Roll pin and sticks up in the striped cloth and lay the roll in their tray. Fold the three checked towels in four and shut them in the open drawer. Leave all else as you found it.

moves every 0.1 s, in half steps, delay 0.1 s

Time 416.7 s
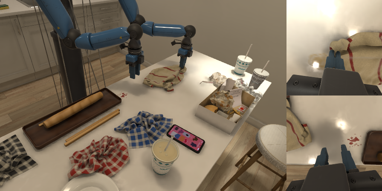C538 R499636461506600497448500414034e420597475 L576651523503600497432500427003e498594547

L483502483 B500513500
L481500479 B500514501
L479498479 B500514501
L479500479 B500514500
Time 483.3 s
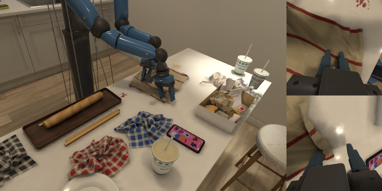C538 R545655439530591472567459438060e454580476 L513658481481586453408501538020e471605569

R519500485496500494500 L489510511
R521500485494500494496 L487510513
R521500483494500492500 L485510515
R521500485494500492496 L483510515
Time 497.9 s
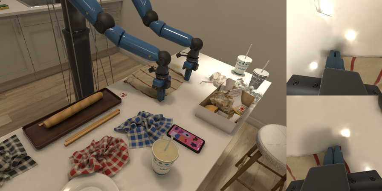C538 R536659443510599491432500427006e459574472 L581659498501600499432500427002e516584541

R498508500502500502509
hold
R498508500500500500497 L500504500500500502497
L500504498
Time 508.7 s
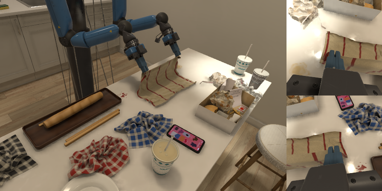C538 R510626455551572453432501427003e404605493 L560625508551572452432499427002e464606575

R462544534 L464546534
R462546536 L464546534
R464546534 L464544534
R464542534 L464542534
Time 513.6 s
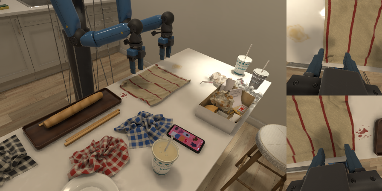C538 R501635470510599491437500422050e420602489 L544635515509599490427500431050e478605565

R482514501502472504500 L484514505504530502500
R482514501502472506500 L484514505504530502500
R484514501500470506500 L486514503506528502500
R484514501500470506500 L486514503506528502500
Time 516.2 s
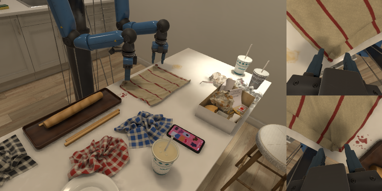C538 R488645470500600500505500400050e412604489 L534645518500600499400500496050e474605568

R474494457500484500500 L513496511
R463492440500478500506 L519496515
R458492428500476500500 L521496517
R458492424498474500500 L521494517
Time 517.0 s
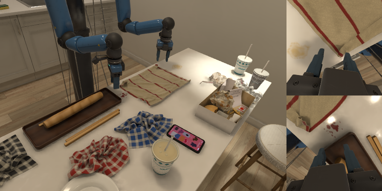C538 R472642441501600500539500408046e408604484 L543643525500600499400500496050e477605567

R466496422500476500500 L523496517
R466496422498480500500 L523494517
R466496422498482500500 L521494517
R468496422498480500500 L521494517
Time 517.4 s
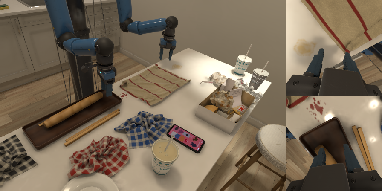C538 R464641424501600501554500416046e410603478 L548642529500600499400500496050e480604566

R470496422498480500500 L523494519
R472496419498482502500 L523494519
R472496419498482502500 L523496517
R474498419500482500500 L523496517
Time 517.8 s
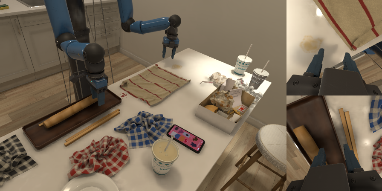C538 R458640406500600500566500425046e412600469 L553641533500600499400500496050e483604566

R478498427500484500500 L519496515
R483498443498486500500 L515496511
R490498466498492500500 L508496508
R495498486
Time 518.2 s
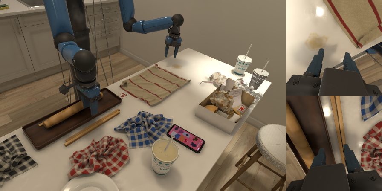C538 R454640393500600501573500432046e414597460 L556640535500600499400500496050e485603566

hold
hold
R500500502
L500500500
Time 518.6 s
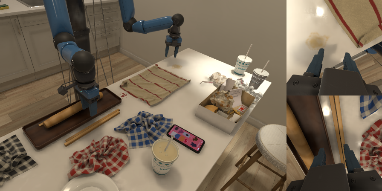C538 R454640393500600500573500432046e414597460 L556640536500600499400500496050e485603566

R502502500500500500496
R506510496
R507522490
R511536483
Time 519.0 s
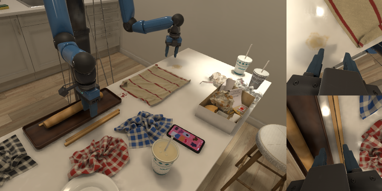C538 R455643392500600500573500432042e415596459 L556640536500600499400500496050e485603566

R515542481
R511540485
R506538492
R502532496500500500503
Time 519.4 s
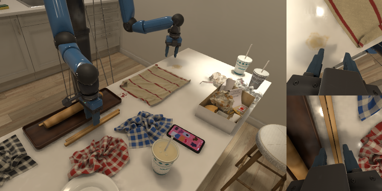C538 R457652388500600500573500432042e416595457 L556640535500600499400500496050e485603566

R500528498
R500524498
R500522500498500498496
R500516500
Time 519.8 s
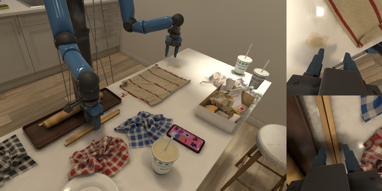C538 R458658388500600500573500432045e416595457 L556640536500600499400500496050e485603566

R500512500
hold
hold
hold
hold
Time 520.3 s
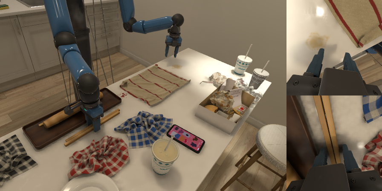C538 R458659388501600500573499432040e416595457 L556640536500600499400500496050e485603566

hold
R500500500500500500495
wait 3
R500498500500500500495
R500498500500500500495
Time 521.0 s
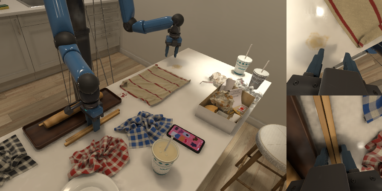C538 R458659388501600500573499432033e416595457 L556640536500600499400500496050e485603566

R500500502500500500495
R498500502500500500495
R498500500500498500495
R500498500500500500495
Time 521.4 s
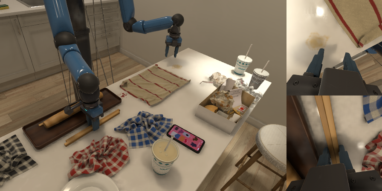C538 R457659388501600500573499432024e416595457 L556640536500600499400500496050e485603566

hold
R500500500
R500500500500498500495
hold
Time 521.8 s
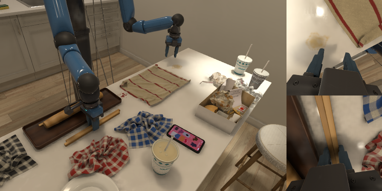C538 R458659388501600500573499432023e416595457 L556640536500600499400500496050e485603566

R500500500500500500500
hold
hold
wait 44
R500486502
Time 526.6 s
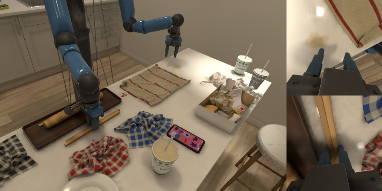C538 R458659388501600500573500432023e416595457 L556640536500600499400500496050e485603566

R502472504
R506462508
R511460513
R517466523
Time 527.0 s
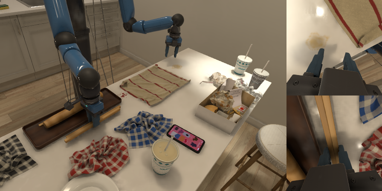C538 R459652390501600500573499432023e416595458 L556640535500600499400500496050e485603566

R526478533
R537484546
R545486558
R552488567
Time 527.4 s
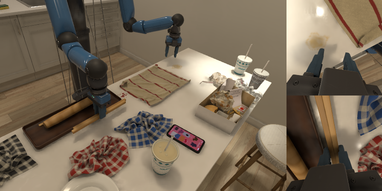C538 R467648399501600499573499432023e418597463 L556640535500600499400500496050e485603566

R554490573
R556492573
R556494573
R552496571
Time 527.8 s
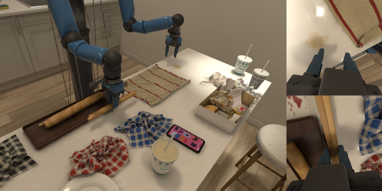C538 R479646416500600499573499432023e421598470 L556640536500600499400500496050e485603566

R548498567
R546500566
R548500566
R548500567
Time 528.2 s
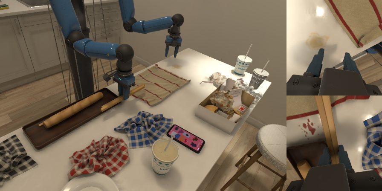C538 R490646430500600500573500432023e423599474 L556640535500600499400500496050e485603566

R548500569
R548502569
R548502569
R546502570
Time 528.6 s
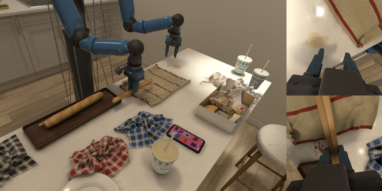C538 R500647446500600500573499432023e428598479 L556640536500600499400500496050e485603566

R544502568
R542502566
R540504564
R537504560
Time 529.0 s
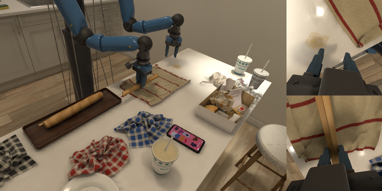C538 R510648461500600500573499432023e433596483 L556640536500600499400500496050e485603566

R533504558
R531504554
R527508551
R525512547
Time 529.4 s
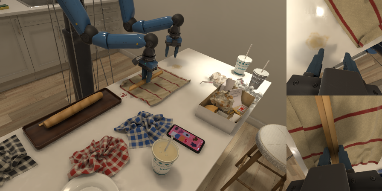C538 R517649473500600500573500432023e438594486 L556640536500600499400500496050e485603566

R522516545
R518520543
R516522539
R512520531
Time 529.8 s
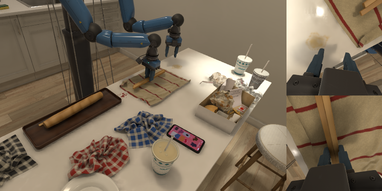C538 R521654482500600500573500432023e441592490 L556640536500600499400500496050e485603566

R507514522
R505506512
hold
hold
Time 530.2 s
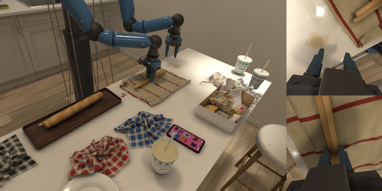C538 R522656485501600500573499432023e442592491 L556640536500600499400500496050e485603566

hold
hold
hold
R500498500
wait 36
R500500500
R502504498
R502506498
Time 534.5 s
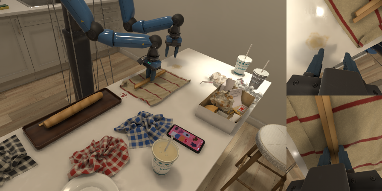C538 R522656485501600500573500432023e442592491 L556640536500600499400500496050e485603566

R502508500
R500510500
R500508500
R500506498
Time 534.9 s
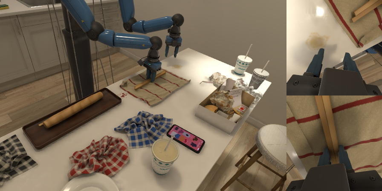C538 R523658485501600500573500432023e443591490 L556640536500600499400500496050e485603566

R502506498
hold
hold
hold
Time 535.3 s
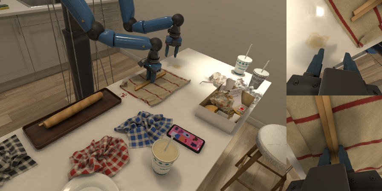C538 R523659485501600500573499432023e443591490 L556640536500600499400500496050e485603566

hold
R498498502500500500515
R498498500500500500511
R500500500
R500500500
hold
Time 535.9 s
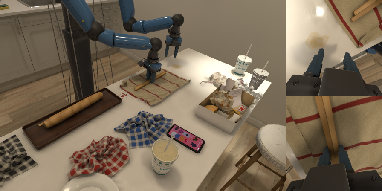C538 R523659485500600500573500432023e443591490 L556640536500600499400500496050e485603566

hold
hold
hold
R498484500
R498470498500500500516
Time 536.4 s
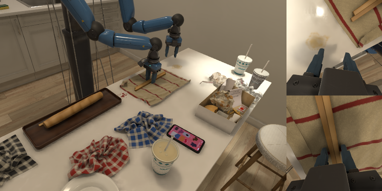C538 R523658485500600500573500432034e443591490 L556640536500600499400500496050e485603566

R494462496
R487458491
R475464477
R460472462
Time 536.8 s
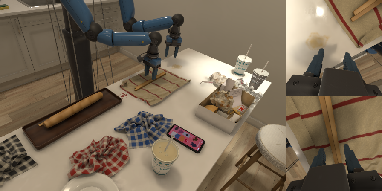C538 R520649482501600500573499432050e440593490 L556640536500600499400500496050e485603566

R443478447
R430482434
R422486426
R420488426500500502508
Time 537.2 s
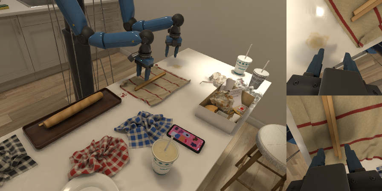C538 R506645468501600500573499432050e428599486 L556640536500600499400500496050e485603566

R424492432
R428496436
R433498440
R435498441
